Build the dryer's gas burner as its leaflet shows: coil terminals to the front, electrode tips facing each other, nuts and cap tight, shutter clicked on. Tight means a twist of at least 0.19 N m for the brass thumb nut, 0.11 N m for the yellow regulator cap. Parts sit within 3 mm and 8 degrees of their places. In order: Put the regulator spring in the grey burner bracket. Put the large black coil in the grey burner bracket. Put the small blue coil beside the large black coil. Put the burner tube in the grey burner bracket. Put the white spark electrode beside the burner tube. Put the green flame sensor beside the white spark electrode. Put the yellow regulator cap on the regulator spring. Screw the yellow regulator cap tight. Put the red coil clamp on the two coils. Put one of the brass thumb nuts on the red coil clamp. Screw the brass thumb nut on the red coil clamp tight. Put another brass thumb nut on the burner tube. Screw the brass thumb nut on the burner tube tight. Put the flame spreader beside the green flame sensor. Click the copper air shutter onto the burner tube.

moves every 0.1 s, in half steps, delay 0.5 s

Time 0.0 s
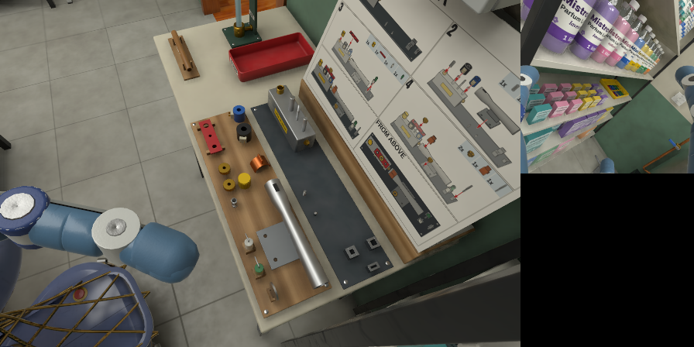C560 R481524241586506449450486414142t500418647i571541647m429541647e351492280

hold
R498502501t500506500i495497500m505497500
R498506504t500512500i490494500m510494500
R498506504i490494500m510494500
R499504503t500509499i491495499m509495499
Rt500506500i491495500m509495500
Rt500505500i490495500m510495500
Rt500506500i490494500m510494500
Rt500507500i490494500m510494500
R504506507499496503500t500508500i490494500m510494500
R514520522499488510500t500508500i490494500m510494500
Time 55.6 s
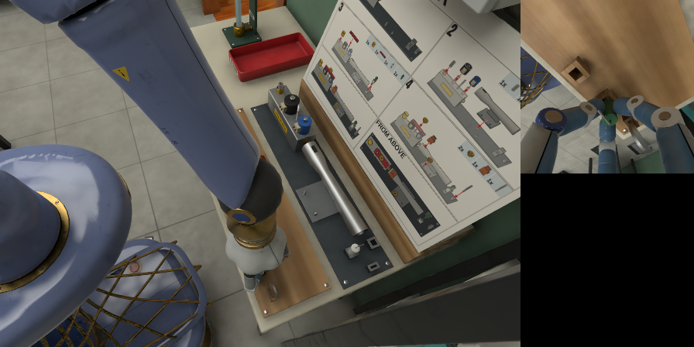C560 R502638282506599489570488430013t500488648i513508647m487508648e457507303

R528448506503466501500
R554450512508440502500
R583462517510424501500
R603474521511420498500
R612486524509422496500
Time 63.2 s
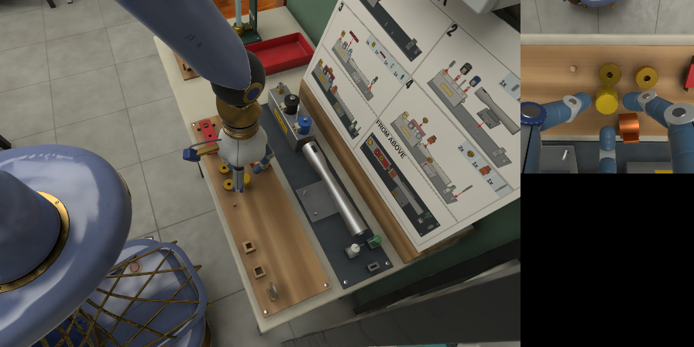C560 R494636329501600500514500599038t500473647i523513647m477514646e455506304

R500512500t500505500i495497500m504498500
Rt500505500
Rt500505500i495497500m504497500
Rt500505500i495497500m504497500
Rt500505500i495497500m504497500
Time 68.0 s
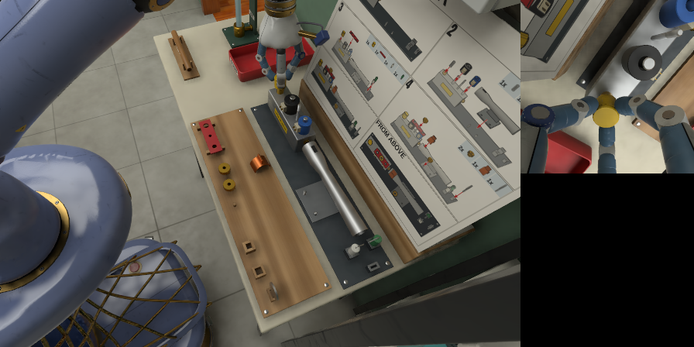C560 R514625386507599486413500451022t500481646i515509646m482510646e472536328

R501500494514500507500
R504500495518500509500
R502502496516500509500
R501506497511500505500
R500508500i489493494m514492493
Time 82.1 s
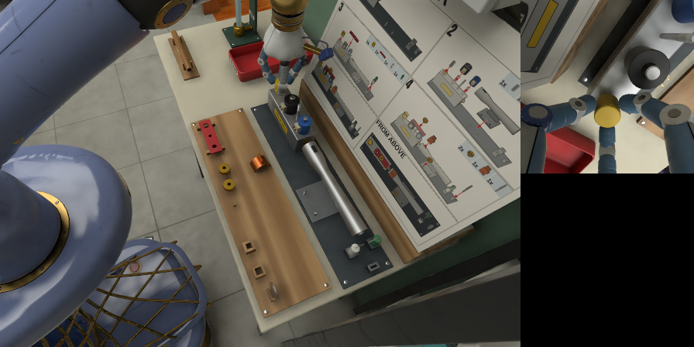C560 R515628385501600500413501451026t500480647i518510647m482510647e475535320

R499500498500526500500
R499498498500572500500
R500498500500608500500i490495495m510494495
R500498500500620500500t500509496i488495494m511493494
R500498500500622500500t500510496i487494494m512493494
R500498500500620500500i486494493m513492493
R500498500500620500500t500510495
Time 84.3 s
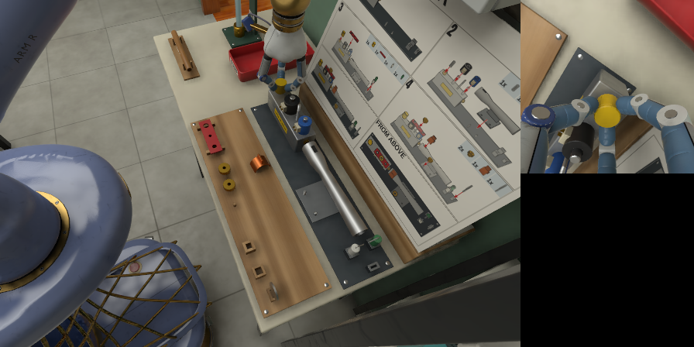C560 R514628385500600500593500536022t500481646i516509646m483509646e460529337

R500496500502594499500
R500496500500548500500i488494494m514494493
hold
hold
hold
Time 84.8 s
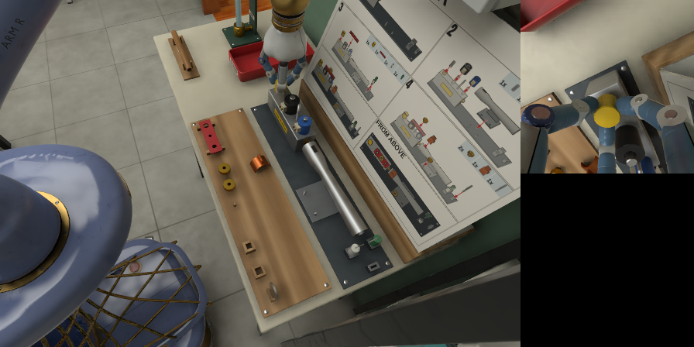C560 R514628385500600500568500426022t500481646i516510646m483509646e454530343

Rt500505498i494496497m507497497
Rt500499500i499500500m500499500
Ri501500500m499500500
Rt500498500i501501500m499501500
Rt500498500i502501500m499501500
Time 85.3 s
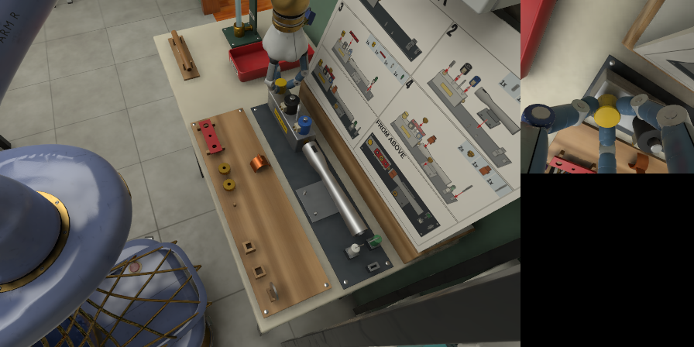C560 R514628385500600500541500409022t500481646i516510646m483510646e453530345

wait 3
R500500500500474500500t500499500i501501500m499501500
R500500500500428500500i502501500
R501500497500392500500t500499500
R501500497500380500500
R500498500500380500500
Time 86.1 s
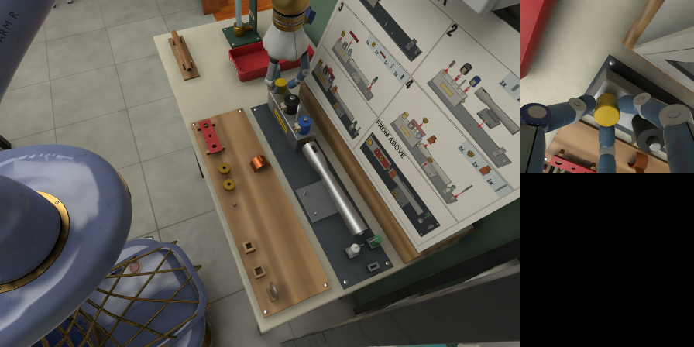C560 R515627385500600500541500409028t500478646i519511646m481511647e453530344

R500498500500380500500
R500500500501380502500
R500500500501380502500
R500500500500380500500
R500500500500380500500
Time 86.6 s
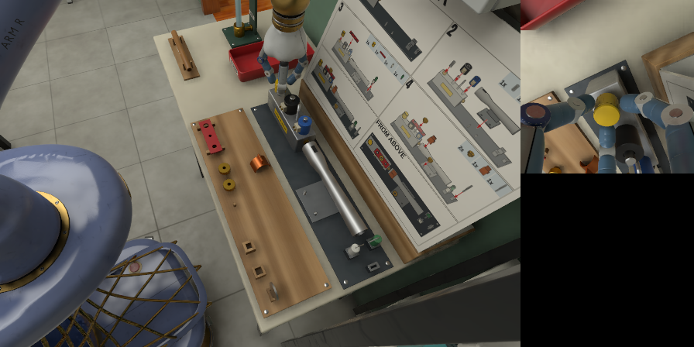C560 R515628385500600500593500463031t500477646i520512646m480512647e457529340

R500500500500380500500
R500500500498378501500
R499500498498378501500
R500500500501380502500
R500498500501380502500
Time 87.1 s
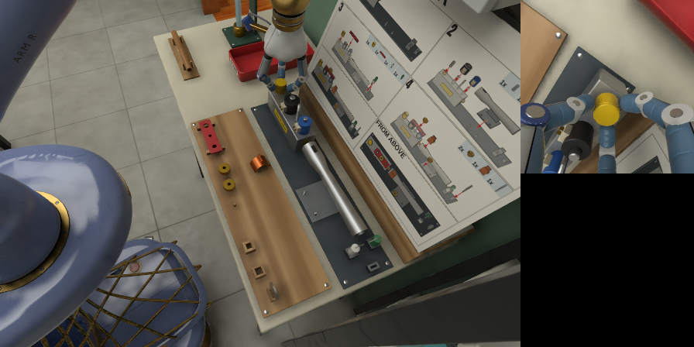C560 R515628385501600500576499565031t500477646i520512646m480512647e462529334

R500498500500380500500
R498500501500380500500
R499500498500380500500
R500500500500380500500
R500500500500380500500
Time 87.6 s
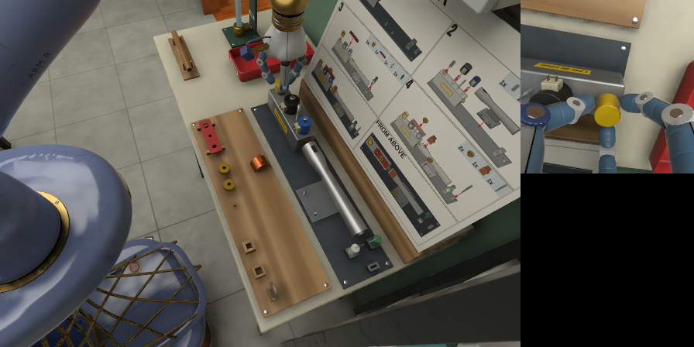C560 R514628385500600500488500599031t500477646i520512646m480512647e466530330

R500500500500378500500
R499500498500378500500
R500500500501406502500t500504500i496497500m505497499
R500500500500452500500
Rt500504500m505497500
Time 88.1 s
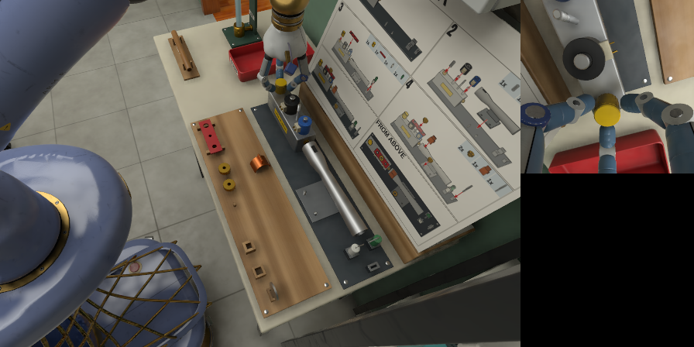C560 R515627385501600500403501525031t500477646i520512646m480512647e472532324

R500498500500500500500t500504500i496497500m499500500
Rt500503499i496498498m504498498
Rt500510496i487493493m513492493
Rt500513493i482490489m519489489
Ri483490490m518490490
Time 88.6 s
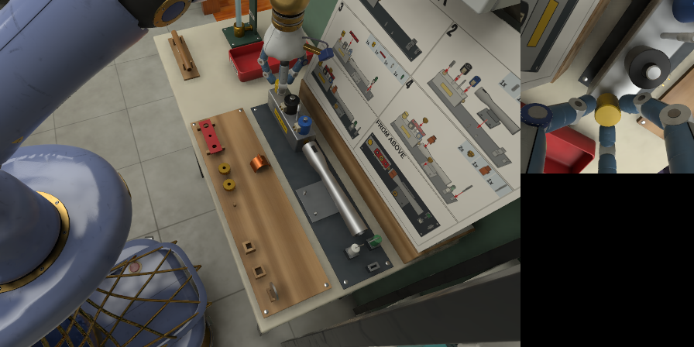C560 R515628385501600500413501451025t500480646i518510647m483510647e475534321

R500498500500524500500
R500498500500568500500i484491491m516490491e494494506
R500498500500600500500
R500498500500612500500t500513493i481490489m518489489
R500498500499614498500t500515492i479489487m521488487
R500498500499614498500t500517491i477488485m523487485
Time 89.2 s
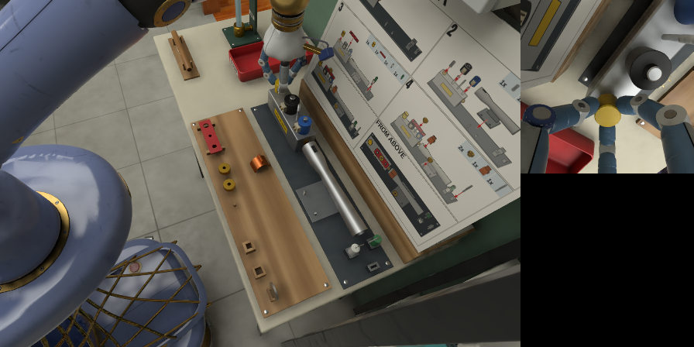C560 R515628385501600500412501452021t500482646i516509646m484509646e474534321

R500498500500614500500i477488486
R500496500500614500500
R500496500500614500500m522487486
R500496500499612498500
R500496500499612498500
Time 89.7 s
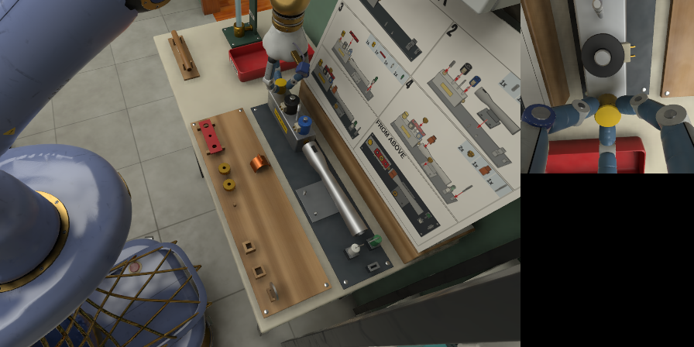C560 R515628385500600500405500531021t500482646i516509646m484509646e472532324

R500496500500614500500
R500496500502614499500
R500496500500614500500
R500496500500614500500
R500496500500612500500
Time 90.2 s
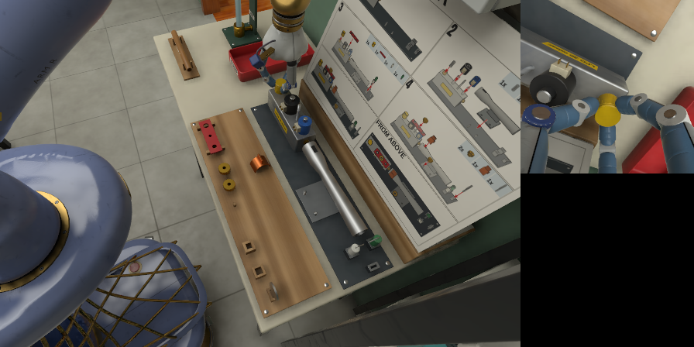C560 R515628385500600500477500597020t500482646i516509646m485509646e467530329

R500496500499612498500
R500496500499614498500
R500496500500614500500
R500496500502614499500
R500496500500602500500
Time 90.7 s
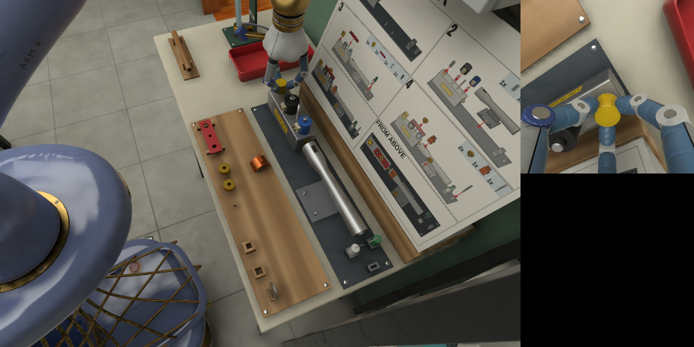C560 R515628385500600500578500562020t500482646i516508646m485509646e461529335

R500496500499580498500
R500496500500564500500
R500494500500558500500i477490486m522486486
R501496502500544500500
R501496502499522498500
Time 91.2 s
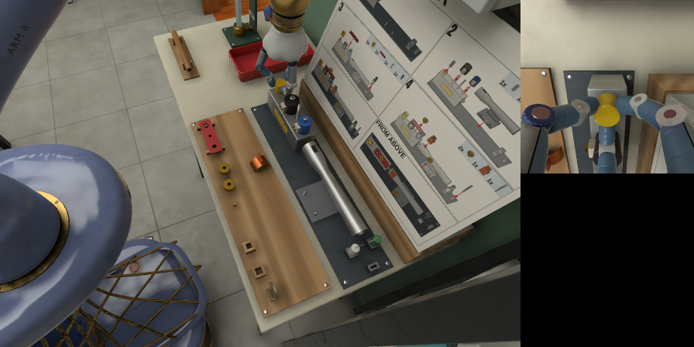C560 R514628385500600501594500466020t500482646i516509646m484509646e456529341

hold
Ri475491486m520484486
hold
R500500500500500500500
hold
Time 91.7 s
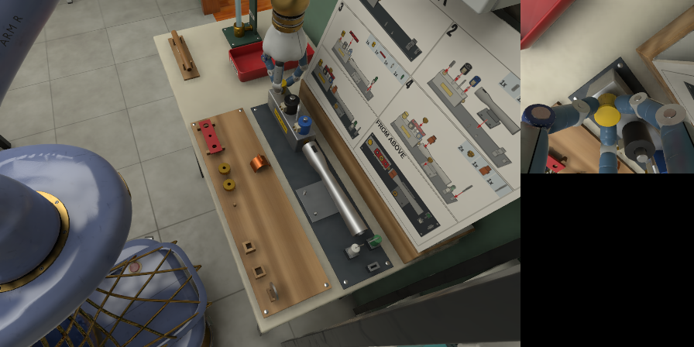C560 R514628385500600500565500424020t500482646i517508646m485510646e454530343

Ri475492486m520483486
hold
hold
hold
hold
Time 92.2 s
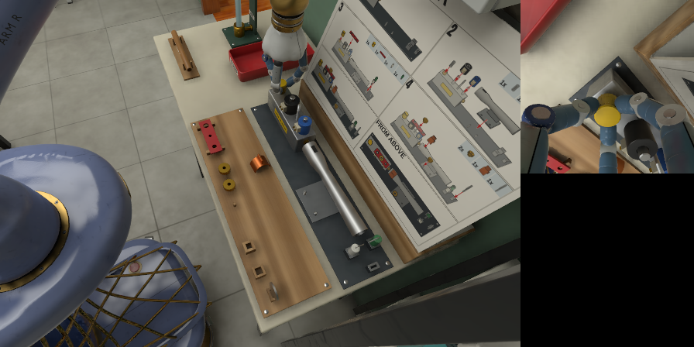C560 R514628385500600500565500424020t500482646i517508646m485510646e454530343

hold
Rt500512494i482493491m515488491
Rt500504499i494498498m504496498
Rt500499500i501500500m499500500
Rt500499500i501501500m499501500
Rt500498500i501501500m499501500
Rt500498499i501501499m499501499
Rm499500499
Ri501501500
R499494498500498500500t500498500i503502500m497501500
R498474497500492500500t500491501i508505501m491504501
R489458491500480500500t500486501i512508501m487507501
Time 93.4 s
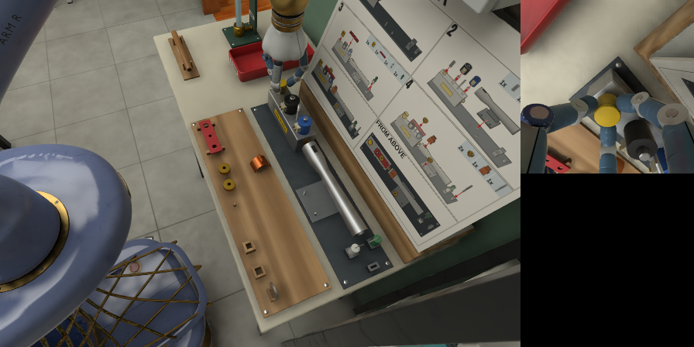C560 R514628385500600500565500424026t500479646i519509646m482512646e454530343

R461470473501454502500
R431496454499432503500t500492500m493504500
R416518443499424503500t500497500
R412530441499424503500i501501500
R412536441499428503500m499500500
R414536442499430503500
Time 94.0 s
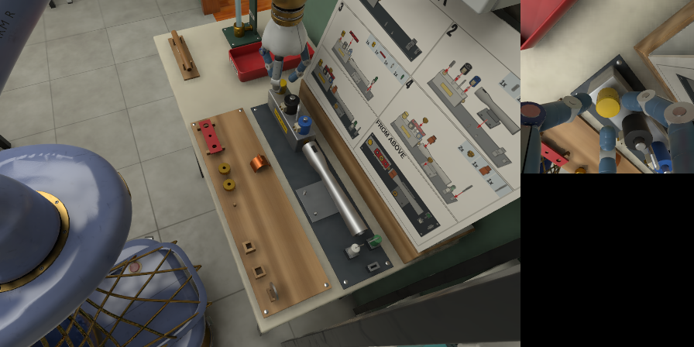C560 R513623384501600500572500431047t500468646i527515647m473516647e452523340

R419538446499430503500
R429540451501434504500
R449538467499448506500
R470532479499464503500
R486518490498482501500
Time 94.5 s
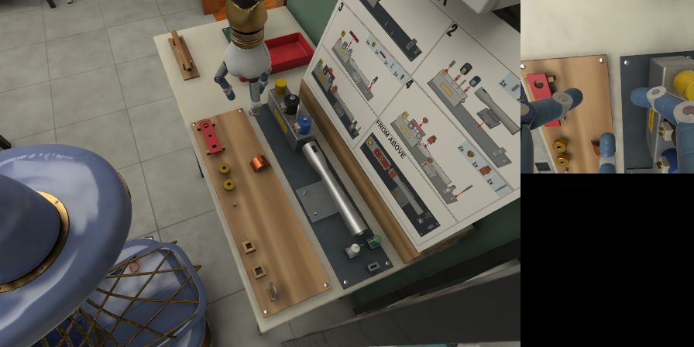C560 R493628371500600500599500484057t500463646i532518647m468519647e446512331

R495506496
hold
R500500500500500500500
hold
R500502500
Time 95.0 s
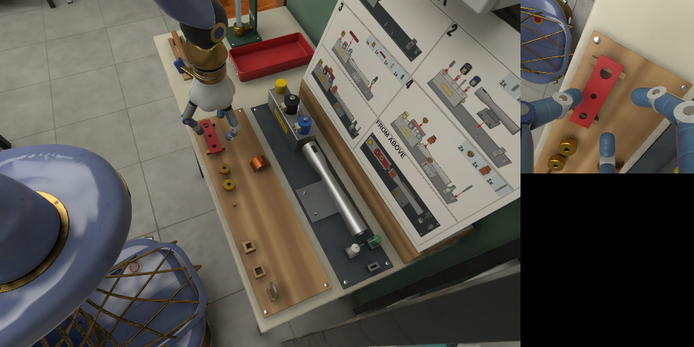C560 R477638360498600500594502535057t500463646i532518647m468518647e446509327

R500518500
R500530500
R500522500
hold
hold
Rt500503500i496498499m503498500
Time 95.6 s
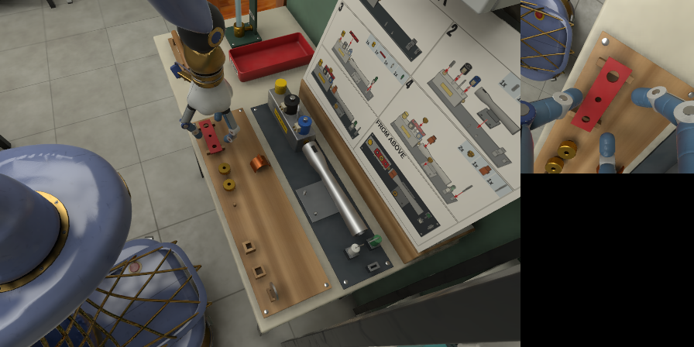C560 R477639360498600499593502538057t500463646i532518647m468518647e446510328

R500500500t500504500i495497499m504498500
Rt500504500i495497500m504498500
Rt500504500i496498500m504498500
Rt500504500i496498500m504497500
Rt500504500i496498500m504497500
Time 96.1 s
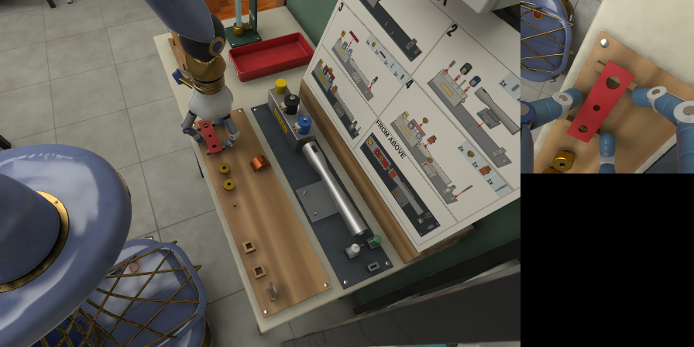C560 R477643360498600499593503538057t500463646i532518647m468518647e448512329

Rt500504500i496498500m504497500
Rt500504500i496498500m504498500
Rt500499500i496498500m504498500
Rt500499500i496497500m501500500
Ri496497500m499500500
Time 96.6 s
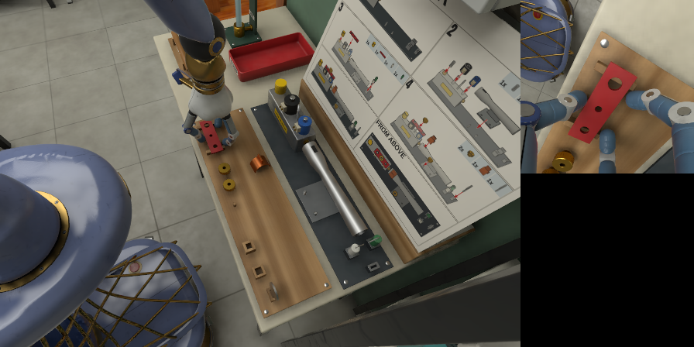C560 R477643360498600499593503538045t500469646i526515646m473516646e448512329

Rt500503499i499498499m502498499
Rt500507498i496497497m507496497
Rt500508498i495497497m508495497
R503494501m505496498
R513476501i497496498m502496499
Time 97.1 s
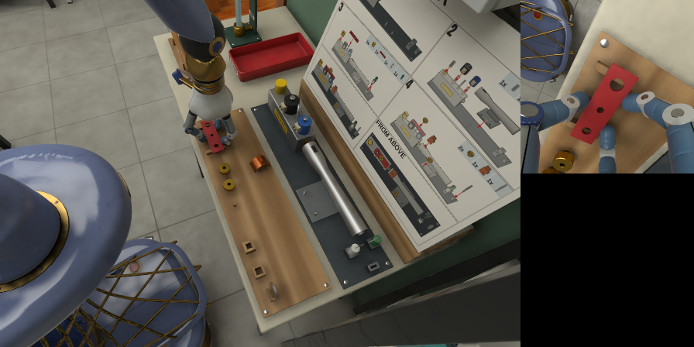C560 R477643360498600499593502538037t500470647i521513647m478513647e448512329

R529456500501500502500t500505499i497496499m503497499
R558442500
R582440501
R596442503498500501500
R600448503
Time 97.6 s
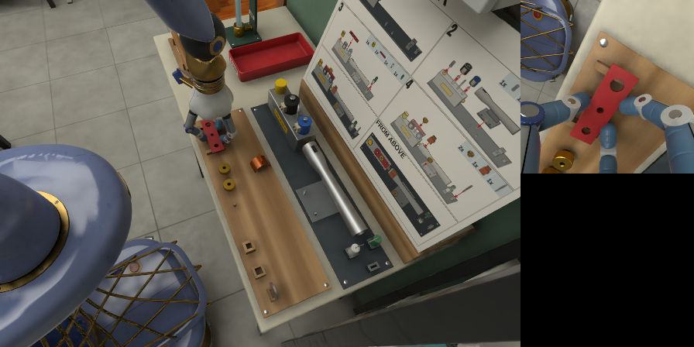C560 R478641360498600499593502538031t500472646i517512645m482512645e447511328

R603450503
R604452501500500500500
R602456502
R595466502500500500500
R575484501
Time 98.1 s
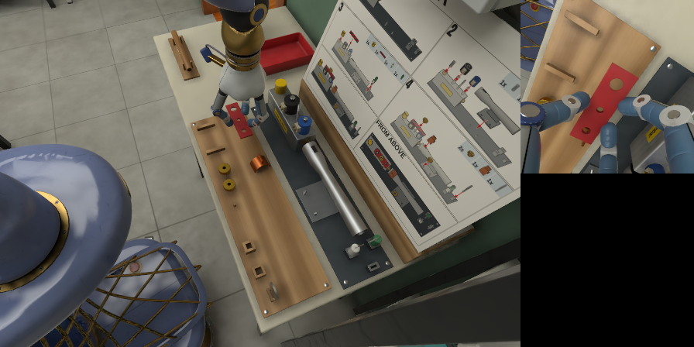C560 R498626360496600499593504538030t500471647i516512645m483512645e452511323

R550502500500500500500
R524512501
R508514502
hold
R500502500
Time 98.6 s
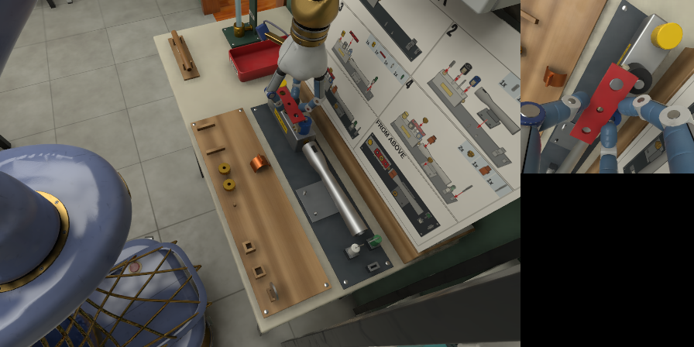C560 R523617361495600498593505537030t500471647i516512645m483512645e463520323

hold
hold
hold
R498500504
R497500509
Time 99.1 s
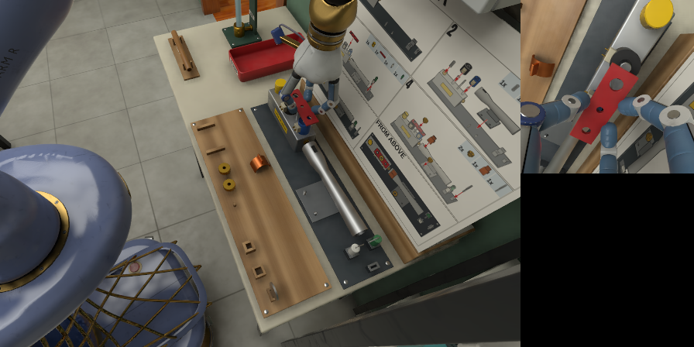C560 R526619361496600499593505538030t500471647i516512645m483512645e465523323

R496500512498500501500
R498500511
R498502511
R498502511
R498504508
R499506503
R500504500
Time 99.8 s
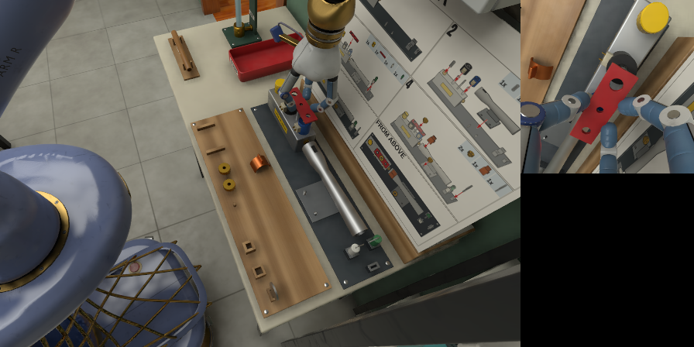C560 R526619363495600498593505537030t500471647i516512645m483512645e465524325

R500504500
hold
R500504500
R500504500
R500504500
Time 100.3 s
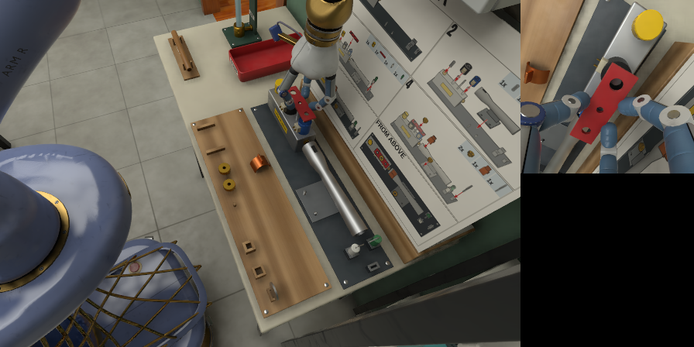C560 R525621365495600498593505538030t500471647i516512645m483512645e466525326

R500504500
R499506498
R499506498
R500506500
R500508500
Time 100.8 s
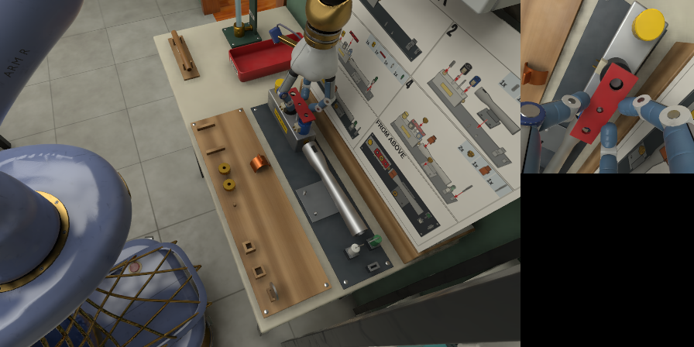C560 R525622365495600498593505538030t500471647i516512645m483512645e466526326

R500508500
R500508500
R500508500
R500506500
hold
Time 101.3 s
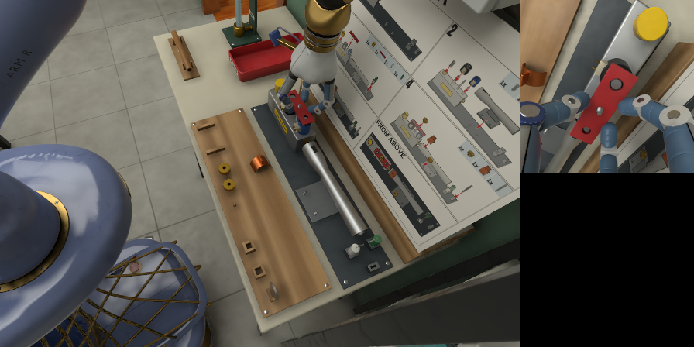C560 R525624365495600498593505538030t500471647i516512645m483512645e466526326

hold
Rt500505498
Rt500502499i502499500m498499500
Rt500497499i509503501m491503501
Rt500494500i513505501m487505501
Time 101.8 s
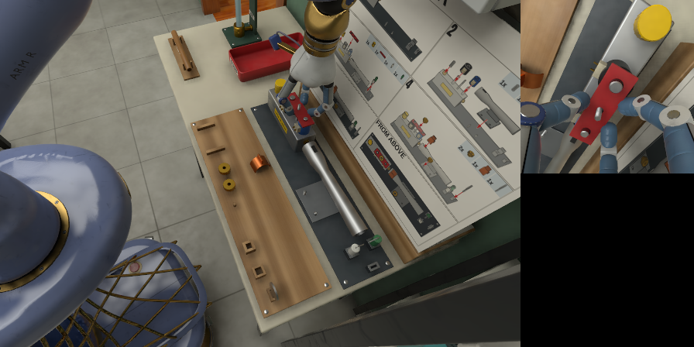C560 R525625365495600498593505538030t500471647i516512645m483512645e467527326

Rt500494500i514506501m487506501
Ri509504501m492504501
Ri504502500
Rm499500500
R500494500
R500474500
R495454496500492500500t500503500i497498500m503499500
R478458486503458501500t500505500i496498500m504498500
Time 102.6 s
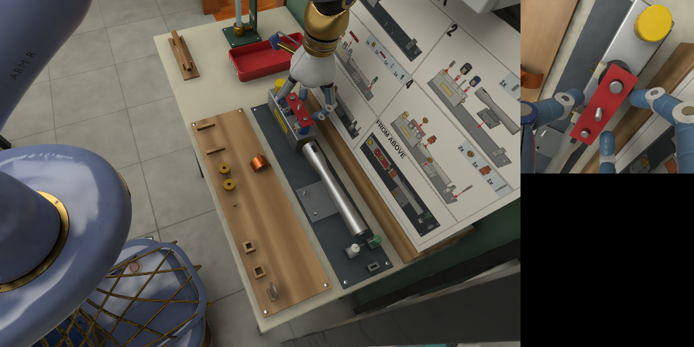C560 R525626365495600498593505538055t500465647i531518647m470518647e467527327

R461476473503424501500t500505500i496498500
R444496463506406501500t500505500i496498500m504498500
R433510458506404501500t500505500i496498500m504498500
R428522454504404499500i496497500m504498500
R426526451503402501500t500502499i497498499m503498499
R423528450503402501500t500505499i493496498m507496498
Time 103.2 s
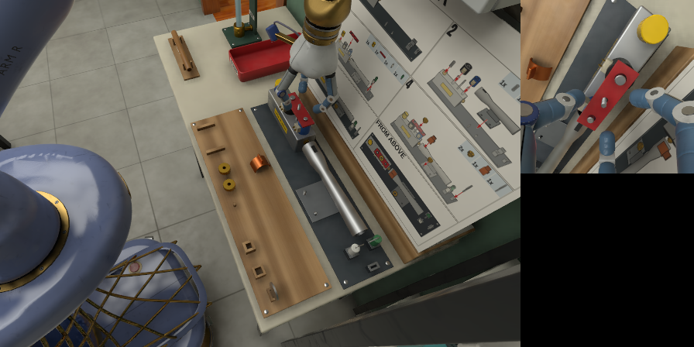C560 R522618363496600498583505555049t500468647i528516647m472516646e463520322

R423530450503404501500t500501500i499499500m501499500
R426532451503404501500t500504499i496498499m504498499
R431536454500404500500t500498501i502501501m498501501
R436540458500404500500m498501501
R445542464500410500500
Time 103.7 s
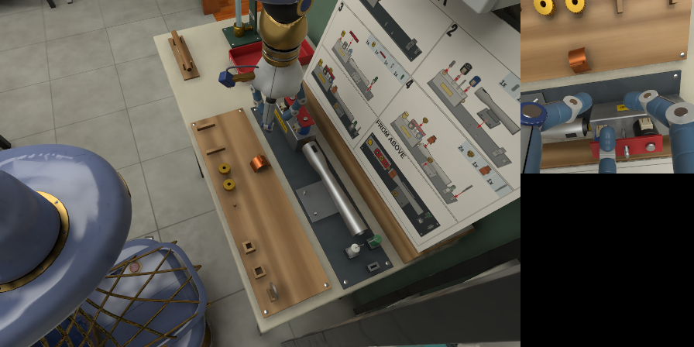C560 R505623351498600499511501599037t500474646i523513646m477514646e457508310

R463540477502426499500
R479534487500448500500
R491520494500472500500
hold
hold
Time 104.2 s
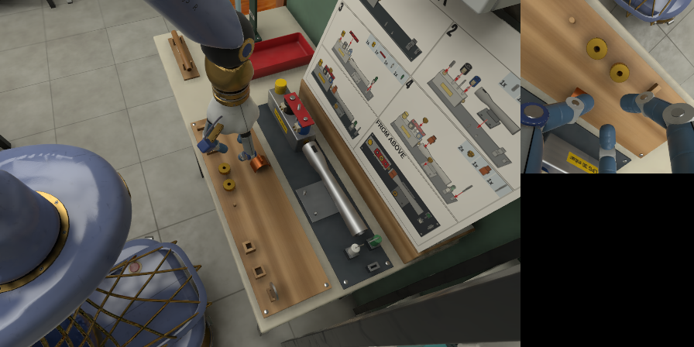C560 R487632339500600500431500572034t500475647i522512646m478513646e455505302

hold
R500510500
R500520500
R500524500
R500522500t500503500i498499500m502499500
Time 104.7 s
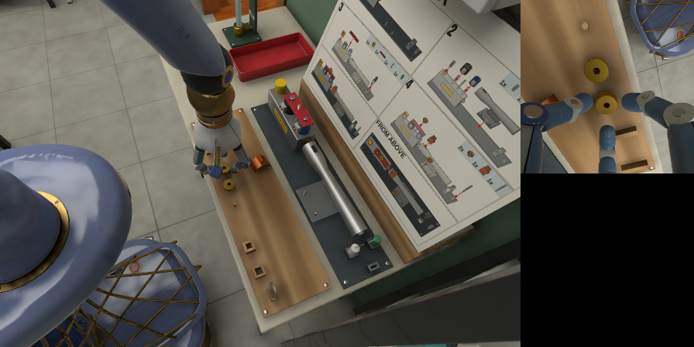C560 R483638337501600500411501546035t500474647i522513646m478513646e457506302

Rt500505500i496498500m504498500
R500504500t500505500
Rt500505500i496498500m504497500
Rt500505500i496498500m504497500
Rt500505500i496498500m504497500
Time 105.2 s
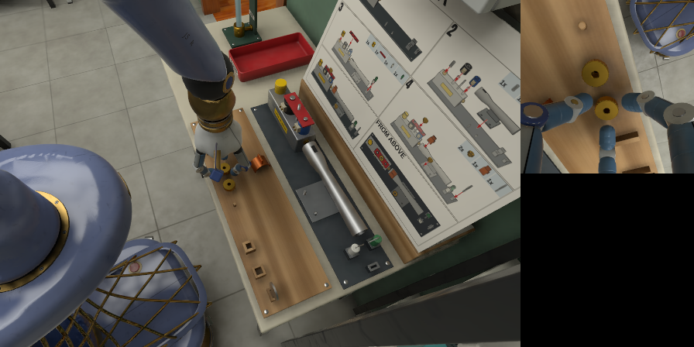C560 R483642337501600500411501547035t500474647i522513646m478513646e460509304

Rt500501500i496498500m502499500
Rt500502499i499499500m502499499
Rt500507496i493496496m509495495
Rt500513494i487492492m515491492
R501496502t500515493i483490490m518489490
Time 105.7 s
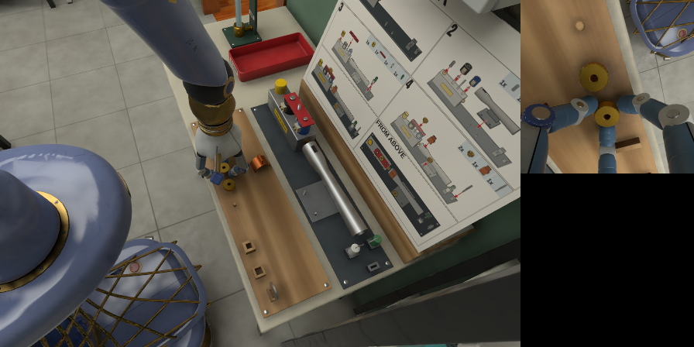C560 R483643337501600500412501547024t500481647i518510646m482510647e460509304

R509478506500492500500
R519456514497482499500t500510496i489494494m512492494
R542444530494472499500
R563440544494464499500i488493493m513492493
R577444554494460499500t500512494i486492493m515491492
